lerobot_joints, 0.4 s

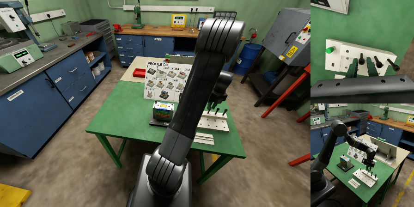R joints 22 41 83 -1 56 -40, 514 -253 964, 0 -1 -100, 31 -95 1, 24. Torso joints 493. Base. Camera -88 14 1538, 70 13 -70, 18 -98 0
{"j1.pos": 21.7, "j2.pos": 40.9, "j3.pos": 83.3, "j4.pos": -0.5, "j5.pos": 55.8, "j6.pos": -39.6, "grip.pos": 22, "t1.pos": 493.5, "forward.pos": 0.0, "left.pos": 0.0, "turn_left.pos": 0.0}

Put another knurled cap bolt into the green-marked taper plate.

{"j1.pos": 21.6, "j2.pos": 40.8, "j3.pos": 83.5, "j4.pos": -0.5, "j5.pos": 55.7, "j6.pos": -39.4, "grip.pos": 22, "t1.pos": 493.5, "forward.pos": 0.0, "left.pos": 0.0, "turn_left.pos": 0.0}
